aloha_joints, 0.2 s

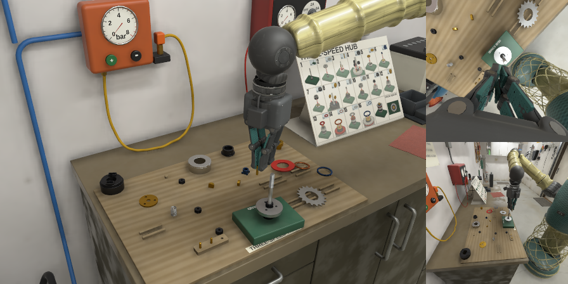R joints 137 45 55 120 -61 -76 149, 605 -170 201, 0 0 -100, -100 -5 0, 4. Torso joints 591. Camera 251 449 654, 53 -68 -51, -78 -62 1
[2.391, 0.785, 0.952, 2.092, -1.072, -1.332, 2.593, 0.03, 0.591]

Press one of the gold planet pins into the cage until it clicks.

[2.451, 0.850, 0.917, 2.129, -1.060, -1.367, 2.705, 0.00, 0.590]
